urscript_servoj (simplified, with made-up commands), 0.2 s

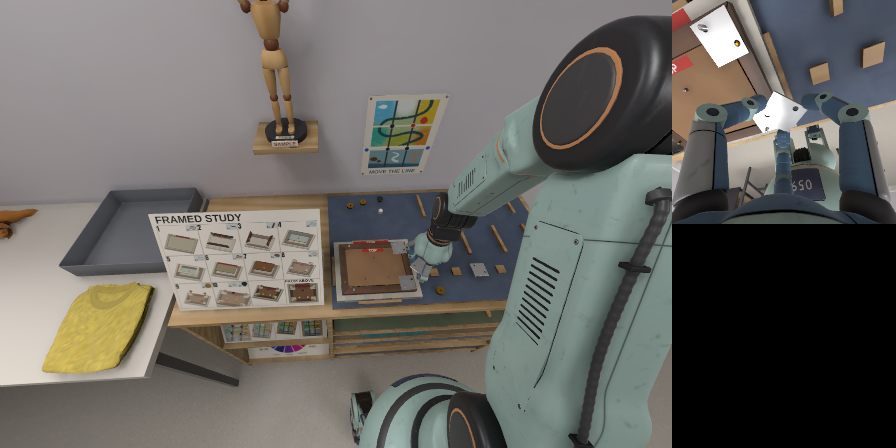R joints 10 26 128 3 21 128, 368 -69 85, 0 0 -100, -78 -63 0, 47, tips 0 -30 146, 27 15 146, -29 16 146. Torso joints 312. Base. Camera 44 205 737, 60 -4 -80, -7 -100 0
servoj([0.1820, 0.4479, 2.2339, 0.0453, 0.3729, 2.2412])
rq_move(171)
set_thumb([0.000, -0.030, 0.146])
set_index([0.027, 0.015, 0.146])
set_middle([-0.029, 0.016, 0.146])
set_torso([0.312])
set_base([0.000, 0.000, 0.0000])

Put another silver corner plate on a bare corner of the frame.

servoj([0.1038, 0.4395, 2.2523, 0.0237, 0.3708, 1.9901])
rq_move(197)
set_thumb([0.000, -0.028, 0.146])
set_index([0.022, 0.013, 0.145])
set_middle([-0.024, 0.014, 0.145])
